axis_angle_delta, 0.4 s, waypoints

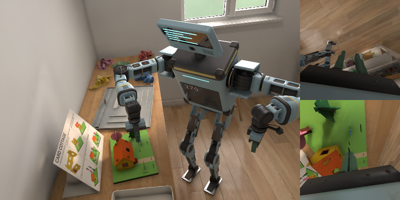R 559 -154 102, 14 14 -98, -74 67 -1, 2. L 331 418 152, 0 0 -100, 100 0 0, 30. Base. Camera 1228 553 1036, -62 -54 -57, -60 79 -10

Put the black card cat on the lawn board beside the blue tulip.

right position: 0.1 0.2 -3.7; rotation: 0.93 -0.36 0.00 0.5; gripper: 0.0
left position: 0.0 0.0 0.0
base: 0.0 0.0 0.0
